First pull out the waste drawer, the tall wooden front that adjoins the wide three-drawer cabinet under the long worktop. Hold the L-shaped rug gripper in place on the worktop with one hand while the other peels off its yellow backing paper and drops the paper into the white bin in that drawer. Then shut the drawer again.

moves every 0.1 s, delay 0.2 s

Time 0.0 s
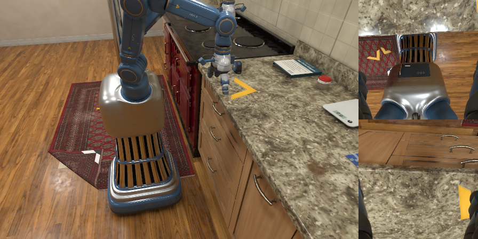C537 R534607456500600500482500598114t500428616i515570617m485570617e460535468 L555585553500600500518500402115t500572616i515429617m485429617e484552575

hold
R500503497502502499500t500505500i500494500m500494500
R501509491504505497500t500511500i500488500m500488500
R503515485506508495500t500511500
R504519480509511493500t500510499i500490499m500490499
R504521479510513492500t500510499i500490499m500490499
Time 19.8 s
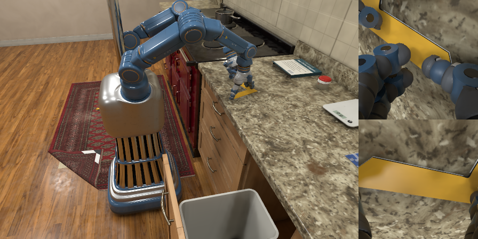C537 R575650510506600505576492565114t500425614i515570618m485571617e508563480 L579649544535580452434557548009t500515614i515483617m485483617e499577607

R508505510t500509505 Lt500512505
R509504510t500511506 Lt500512505
R509504510t500513507 Lt500513505
R510504511t500514508
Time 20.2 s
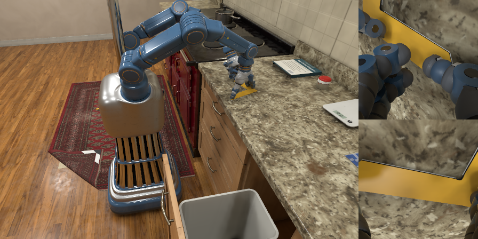C537 R578650512506600505576492565114t500421612i515570618m485571617e510565482 L580649544535580452434557548010t500516615i515483617m485483617e499577607

R510504513t500516509
R510504514t500518509 Lt500513505
R510505512t500518508
R510505512t500517508
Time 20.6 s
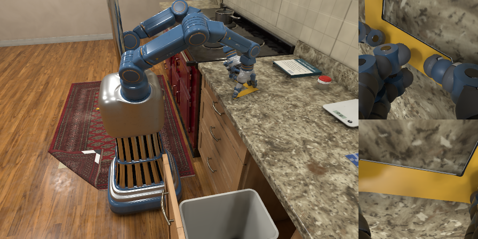C537 R581650515506600504575493565114t500423613i515570618m485571617e512568485 L580648544535581453434557548011t500517616i515483617m485483617e499577607

R507505510t500518508
Rt500519508
Lt500513504
Rt500515506 Lt500508503
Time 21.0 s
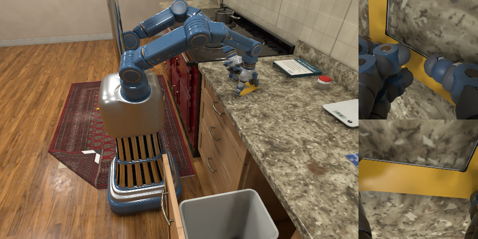C537 R583650517506600504575493565114t500427615i515570618m485571617e513569487 L579648544535581452434557548013t500519617i515483617m485483617e499577607

hold
Rt500511504
Rt500509503
Rt500505502i500499500m500499500
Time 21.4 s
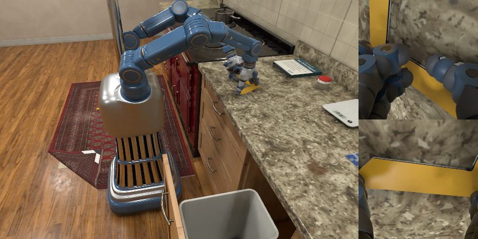C537 R583649518506600504576493565114t500434618i515570618m485571617e514569487 L579649544535581452434557548013t500519616i515483617m485483617e499577607

R502505501t500497499i500494500m500493500 Lt500507502
R502497501t500495498i500488500m500488500
R500493500m500488500
R498493497t500496498i500490499m500489500
R496495495i500490499m500489500
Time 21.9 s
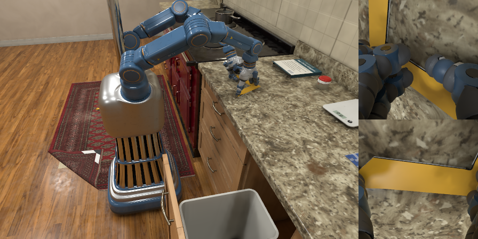C537 R584648518507600506576491565108t500431617i515563618m485562618e513568487 L579649544535581452434557548012t500518616i515483617m485483617e499577607

R496498495i500490499m500489499
R496499496i500489499m500489498
R496500496i500488496m500488496
R495501495i500487494m500487493e497498493
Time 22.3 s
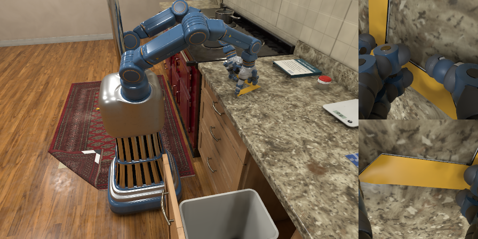C537 R582646516508599507576490565100t500428616i515551617m485550617e511565484 L579649544535581452433557548013t500519616i515483617m485483617e499577607

R495501495i500487493m500488493
R496500495t500508503i500496500m500497500 Lt500507504
R496500496t500503500i500499499m500499499
R495501495t500508500i500497498m500497499
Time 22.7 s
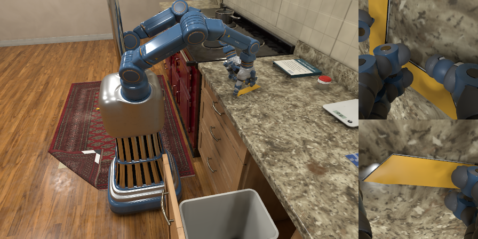C537 R579646515508599507576489565086t500428616i515537612m485537611e509564482 L579649544535581452433557548013t500519615i515483617m485483617e499577607

R496500495t500509499i500497497
R496500495t500510499i500496498m500497498 Lt500507503
R496501496t500510499i500498499
R496501495t500510499
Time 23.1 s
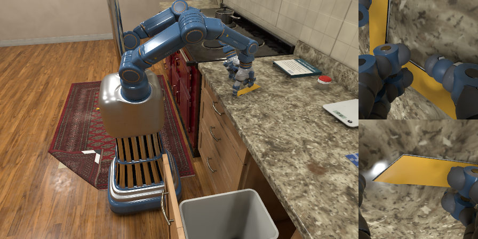C537 R577646513508599507576489565074t500438617i515535610m485534610e507562480 L579649544535581452433557548012t500518616i515483617m485483617e499577607

R496500495t500511499
R495500495t500512497
R496500496t500512495
R496501496t500513493
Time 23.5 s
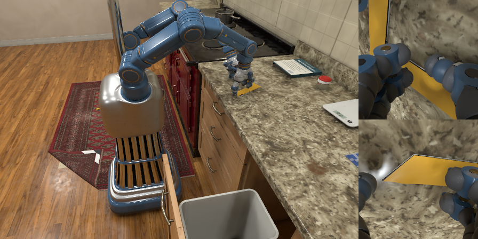C537 R575646511508599507576489565062t500449616i515534610m485534610e506561479 L579649544535581452433557548012t500518616i515483617m485483617e499577607

R496500495t500508499i500496499m500496499
R495500495t500512498i500491496m500491496
R495501495t500503498i500500499m500501500
R496501495t500501497i500502501m500503501
